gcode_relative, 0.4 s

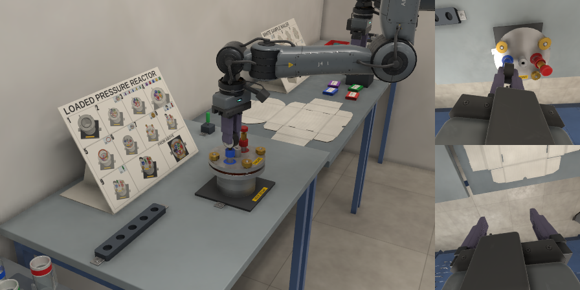R 200 -270 1099, 0 0 -100, 0 -100 0, 94. L 369 354 1000, 0 0 -100, -28 -96 0, 17. Base. Camera -117 1363 1510, 42 -80 -43, -88 -47 1

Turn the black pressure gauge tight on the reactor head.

T2 G91 G1 X1.5 Y1.1 Z-0.2 A0.4 B0.2 C-48.3 S1.0
